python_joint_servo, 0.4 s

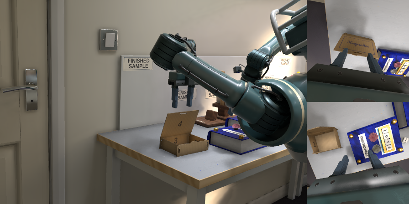R joints 143 14 -107 125 -65 69 -75, 311 -19 154, 33 -4 -94, -8 -100 1, 60. L joints 124 34 -107 97 118 -89 53, 448 138 171, 1 0 -100, -9 -100 0, 60. Torso joints 251. Base. Camera -401 1024 404, 74 -65 -19, -65 -76 5
right.servo_j([2.503, 0.252, -1.865, 2.187, -1.138, 1.198, -1.310])
right.gripper.move(0.060)
left.servo_j([2.168, 0.591, -1.876, 1.692, 2.055, -1.560, 0.933])
left.gripper.move(0.060)
torso.move(0.251)
base.move(0.000, 0.000, 0.000)

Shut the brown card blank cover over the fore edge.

right.servo_j([2.502, 0.251, -1.865, 2.186, -1.138, 1.197, -1.310])
left.servo_j([2.150, 0.639, -1.884, 1.806, 2.029, -1.510, 1.001])
